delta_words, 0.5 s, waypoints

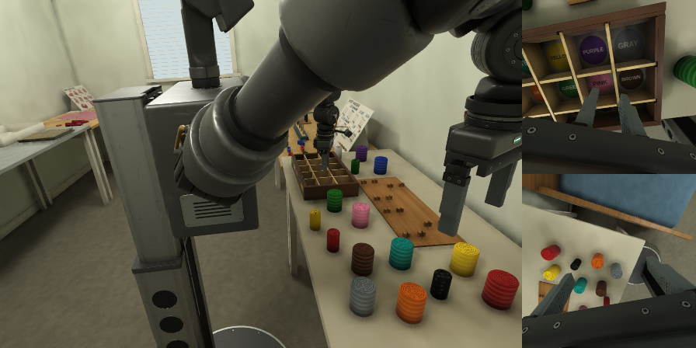R 277 229 348, 0 100 0, -86 0 -52, 110. L 228 467 1098, 1 100 0, -35 1 -94, 31. Base. Camera 571, -3 41 91, 100 7 0

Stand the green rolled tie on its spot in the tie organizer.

R right 0 L right 1 near 169 cw 29 open 41 B500500500
